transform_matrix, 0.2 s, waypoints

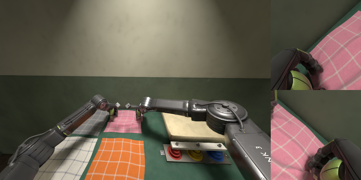R 621 1 835, 0 7 -100, 99 15 2, 0, tips 17 46 122, 24 55 126, 5 49 123, -10 43 56, -22 42 50. L 629 184 834, 0 -3 -100, -99 17 0, 36, tips 15 -22 125, 24 -74 127, 7 -71 126, -10 -40 68, -21 -39 60. Base. Camera 116 5 1306, 90 3 -44, 4 -100 0
right matrix: -0.155 0.988 0.005 0.621 0.986 0.154 0.067 0.001 0.066 0.015 -0.998 0.835; gripper: 0.000; thumb: 0.017 0.046 0.122; index: 0.024 0.055 0.126; middle: 0.005 0.049 0.123; ring: -0.010 0.043 0.056; little: -0.022 0.042 0.050
left matrix: -0.168 -0.986 -0.003 0.629 -0.985 0.168 -0.034 0.184 0.034 -0.002 -0.999 0.834; gripper: 0.036; thumb: 0.015 -0.022 0.125; index: 0.024 -0.074 0.127; middle: 0.007 -0.071 0.126; ring: -0.010 -0.040 0.068; little: -0.021 -0.039 0.060
base: 0.000 0.000 0.000

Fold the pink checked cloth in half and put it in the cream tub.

right matrix: -0.154 0.988 0.005 0.621 0.986 0.154 0.067 0.001 0.066 0.015 -0.998 0.835; thumb: 0.015 0.043 0.123; index: 0.024 0.053 0.125; middle: 0.006 0.051 0.125; ring: -0.010 0.042 0.059; little: -0.021 0.041 0.053
left matrix: -0.169 -0.986 -0.003 0.629 -0.985 0.169 -0.034 0.183 0.034 -0.002 -0.999 0.834; gripper: 0.087; thumb: 0.015 0.008 0.124; index: 0.021 -0.102 0.125; middle: 0.005 -0.097 0.127; ring: -0.013 -0.070 0.116; little: -0.023 -0.054 0.099
